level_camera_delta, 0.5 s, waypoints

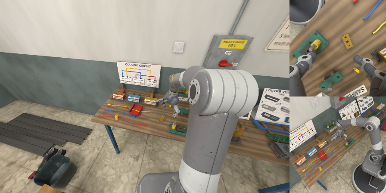R 196 577 545, -1 100 5, -53 -4 85, 93, tips 0 -66 176, 30 125 157, 0 51 178, -30 122 159. Base. Camera 746, 0 63 78, 100 0 0

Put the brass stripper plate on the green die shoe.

R470570546495445499465t500518499i500500500m500483482r500503497 B500500500
